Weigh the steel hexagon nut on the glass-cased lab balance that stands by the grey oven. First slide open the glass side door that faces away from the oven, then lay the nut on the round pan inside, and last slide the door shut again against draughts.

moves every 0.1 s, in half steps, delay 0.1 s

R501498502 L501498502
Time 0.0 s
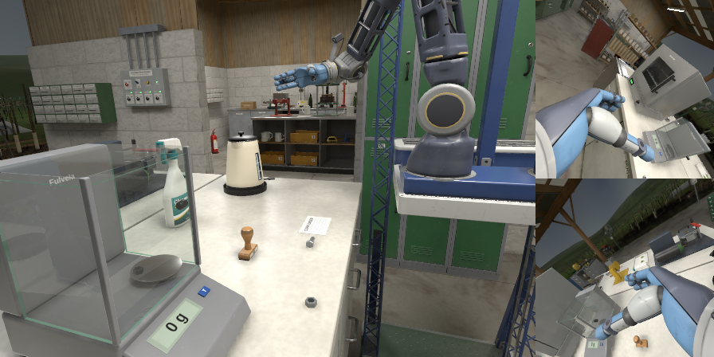C515 R520490469454513412413514547080t513490603i518589604m503590605r489590602e592423452 L614508322405505532529472591081t513510603i518411604m503411605r489410602e663433375

Rm500499500
Ri498500500m500484499r500491501
Ri496500500m500463488r500464495
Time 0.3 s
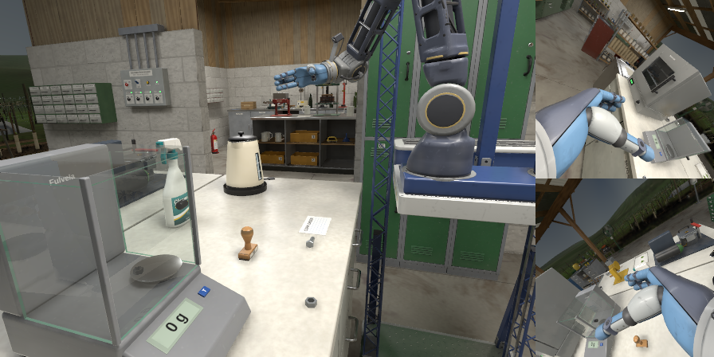C515 R520490469454513412413514547080t513490603i518589604m503589605r489590602e592423452 L614508322405505532529472591081t513510603i518411604m503411605r489410602e663433375

Ri496500500m501452468r502446473
Ri497500500m502463463r502455456
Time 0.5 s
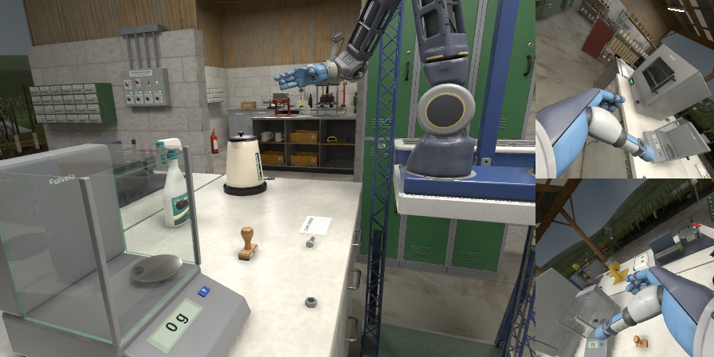C515 R520490469454513412413514547073t513490603i515589604m503563600r489567602e592423452 L614508322405505532529472591081t513510603i518411604m503411605r489410602e663433375

Rm502483472r502479460
Rr501496477
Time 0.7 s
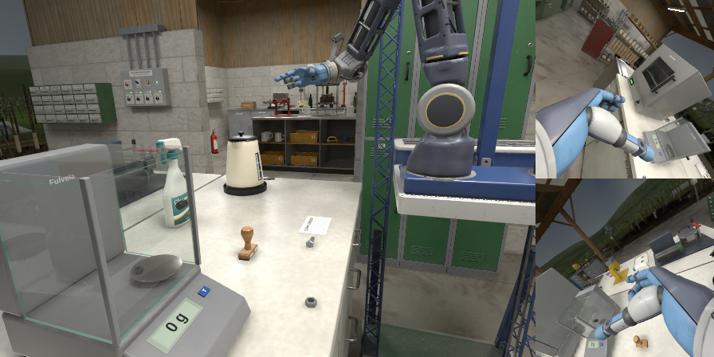C515 R520490469454513412413514547061t513490603i513589604m505538573r491534570e592423452 L614508322405505532529472591081t513510603i518411604m503411605r489410602e663433375

Rm500498494
Rt500501500i500499500m500500496r500500497
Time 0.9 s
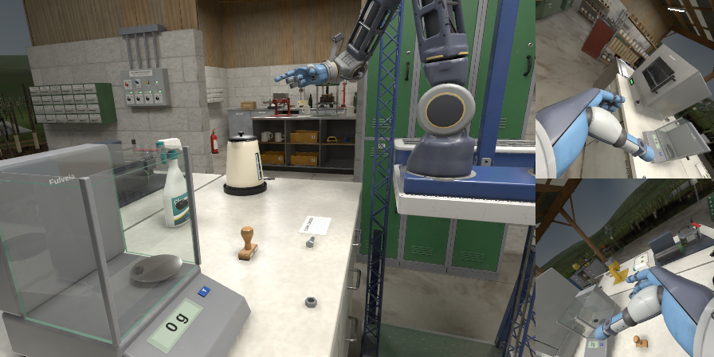C515 R520490469454513412413514547060t513490603i513589604m505537566r492534557e592423452 L614508322405505532529472591081t513510603i518411604m503411605r489410602e663433375

R498504497497502495500t500511501i500489501
R490512487491506489500t500514501i500486501
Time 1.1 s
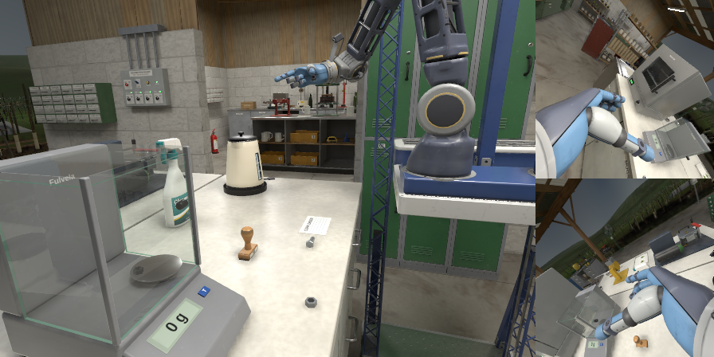C515 R519490469454513412413514547059t513490603i513588604m505536563r492533556e592423452 L614508322405505532529472591081t513510603i518411604m503411605r489410602e663433375

R482518476487510480500t500515501i500485501
R475524468484512475500t500512500i500487500
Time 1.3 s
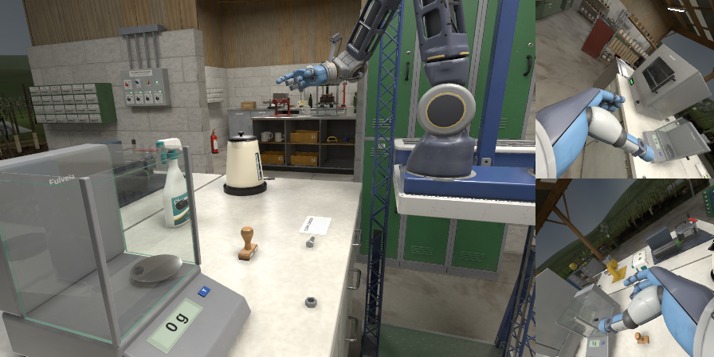C515 R518492467453512413415521549044t513500604i513577605m505537563r491534556e593423451 L614508322405505532529472591081t513510603i518411604m503411605r489410602e663433375

R473526464480514472500t500513500i500487500
R473526464479514471500t500513500i500489500
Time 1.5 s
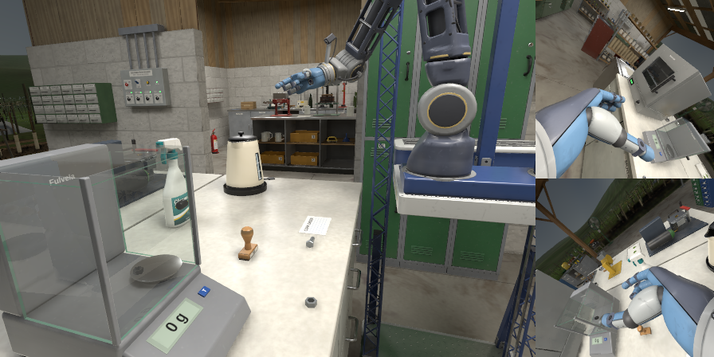C515 R516494464451512414419529551035t513506605i513571605m505537563r491534556e594423449 L614508322405505532529472591081t513510603i518411604m503411605r489410602e663433375

R475526464479514471500t500509499i500493499m500500499r500500499
R473526464481516470500t500502500i500497500r501500500
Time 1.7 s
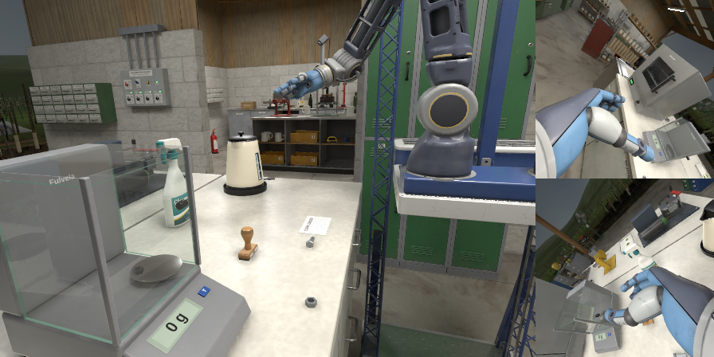C515 R513496460447511416425542552024t513513605i513564605m505537563r491534556e595423448 L614508322405505532529472591081t513510603i518411604m503411605r489410602e663433375

R472526463481514470500t500502500r501500500
R474526462482514471500t501507499i501491499r500500499
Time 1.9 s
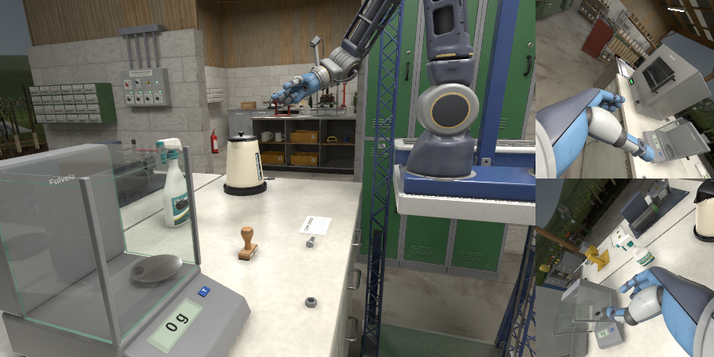C515 R509500455443511419436556552019t513517604i513561605m505537562r492534555e596422446 L614508322405505532529472591081t513510603i518411604m503411605r489410602e663433375

R473526464482514471500t501519495i502480494m500500497r500500498
R473526464479516471500t500505499i500496499m500500501r499500500
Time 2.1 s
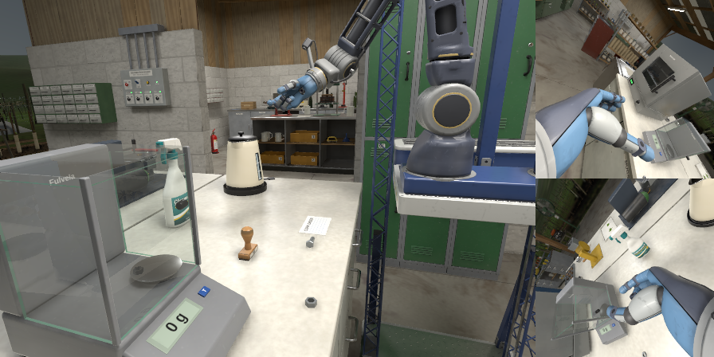C515 R506503451440512421445566551013t513521604i514556605m505537562r492534555e596422445 L614508322405505532529472591081t513510603i518411604m503411605r489410602e663433375

R473526464479514471500t499495501i498508501m500500501
R473524464480514472500
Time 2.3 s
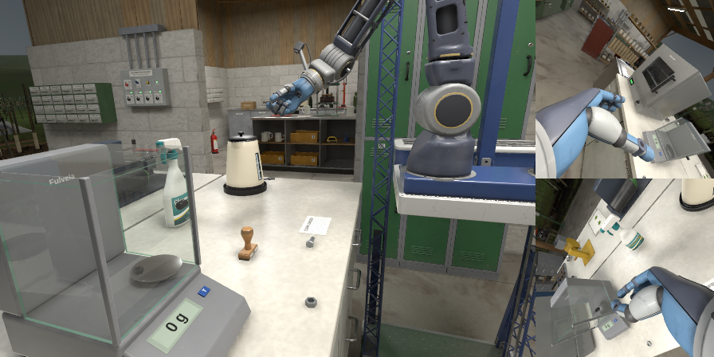C515 R503506447437513423456576548002t513528602i514549603m505537561r492534554e595422445 L614508322405505532529472591081t513510603i518411604m503411605r489410602e663433375

R472524463482514471500i499507502r500500501
R472526463481514470500
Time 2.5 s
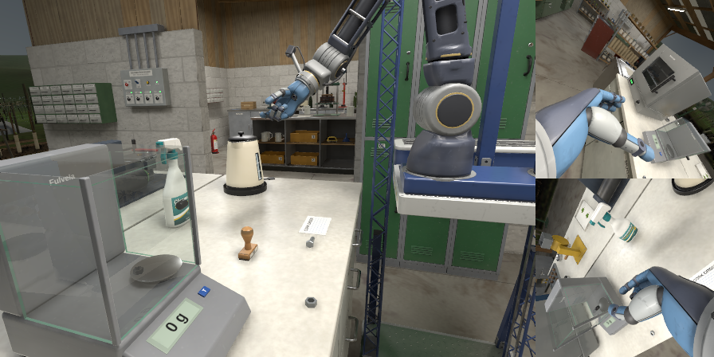C515 R500509443435514426467583545014t512520604i512559605m505537562r491534555e593423444 L614508322405505532529472591081t513510603i518411604m503411605r489410602e663433375

R473526464479516471500
R473524464479516471500
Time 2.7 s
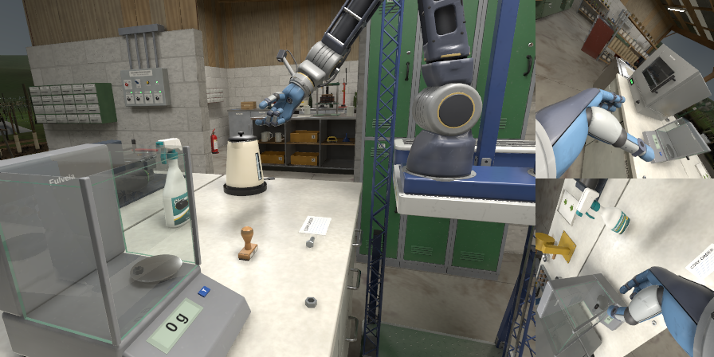C515 R496512438433517428479589540016t512519604i513560605m505537562r491534555e590423444 L614508322405505532529472591081t513510603i518411604m503411605r489410602e663433375

R472524463479514471500
R473526464479514471500
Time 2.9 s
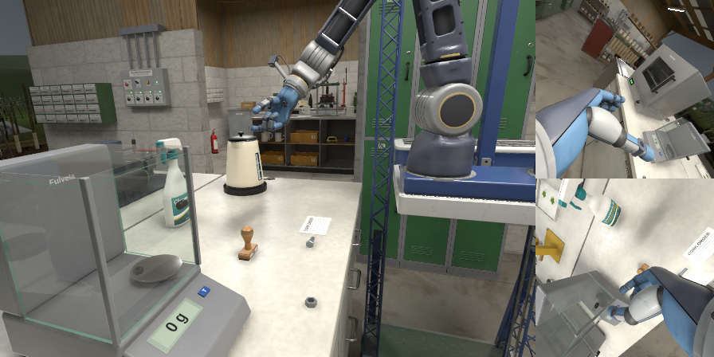C515 R493515434431519431491594534017t512519604i513560606m505537562r491534556e586424443 L614508322405505532529472591081t513510603i518411604m503411605r489410602e663433375

R473526464480514472500
R472524463482514471500
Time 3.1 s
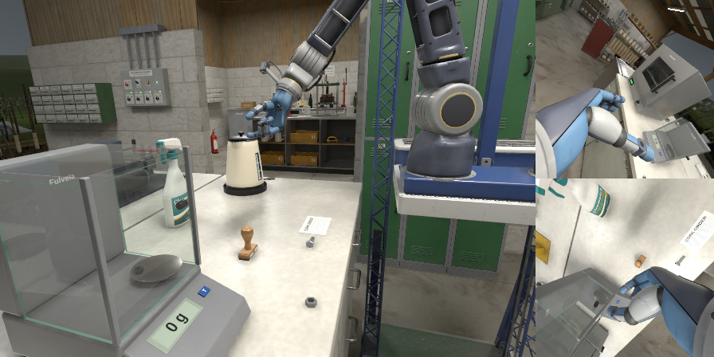C515 R490518430429521433503596527017t512519604i513560606m505537562r491534556e581425442 L614508322405505532529472591081t513510603i518411604m503411605r489410602e663433375

R472524463481516470500
R473524464479516471500
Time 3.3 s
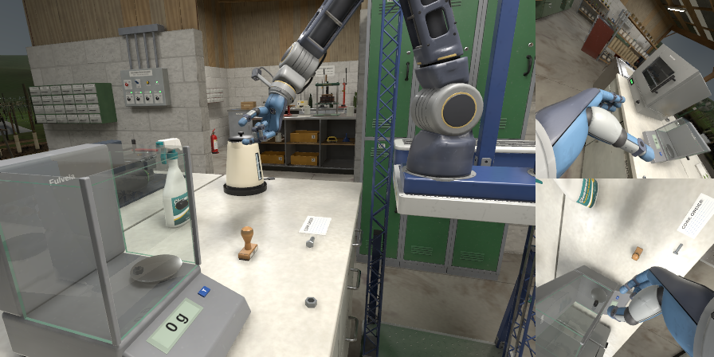C515 R487521426429525435515597521017t512519604i513560606m505537562r491534556e577426441 L614508322405505532529472591081t513510603i518411604m503411605r489410602e663433375

R473524464479516471500
R473524464479514471500
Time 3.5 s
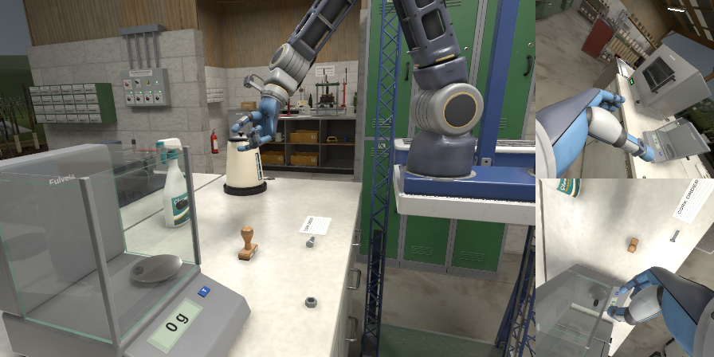C515 R484524422428528437527596512017t512519604i513560606m505537562r491534556e572428440 L614508322405505532529472591081t513510603i518411604m503411605r489410602e663433375

R472524463479514471500
R472524465479516471500
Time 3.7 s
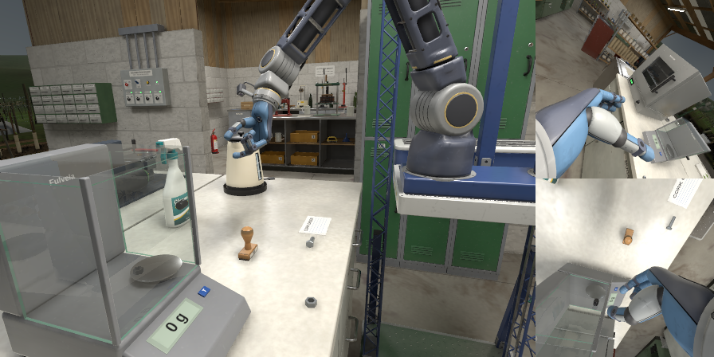C515 R481527418428531438538593503017t512519604i513560606m505537562r491534556e567430438 L614508322405505532529472591081t513510603i518411604m503411605r489410602e663433375

R472524465479516471500e450528493
R471524464480514472500
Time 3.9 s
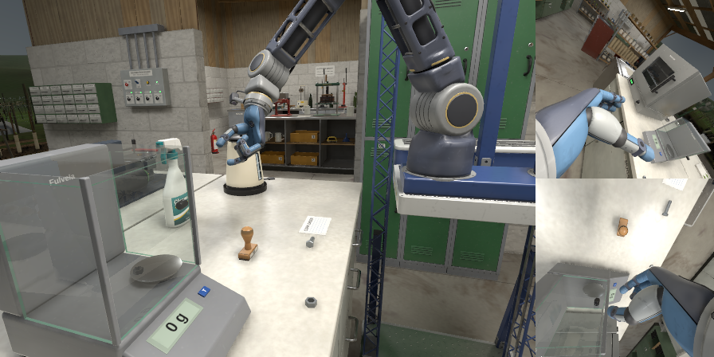C515 R478530414428535440548588494017t512519604i513560606m505537562r491534556e561433436 L614508322405505532529472591081t513510603i518411604m503411605r489410602e663433375

R471524464480514472500
R472524463480514472500
